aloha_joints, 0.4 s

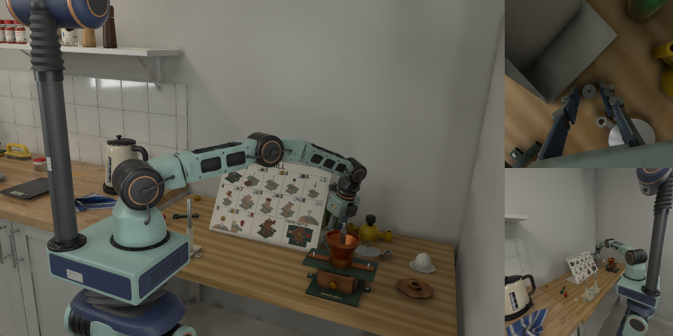R joints 35 76 -5 36 18 70 -105, 616 -367 32, 11 18 -98, 88 -48 1, 39. Torso joints 440. Base. Camera -745 -656 706, 87 39 -29, 42 -91 3
[0.619, 1.334, -0.086, 0.627, 0.319, 1.220, -1.825, 0.29, 0.440, 0.000, 0.000, 0.000]

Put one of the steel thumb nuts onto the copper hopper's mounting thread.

[0.619, 1.329, -0.086, 0.636, 0.319, 1.216, -1.826, 0.00, 0.440, 0.000, 0.000, 0.000]
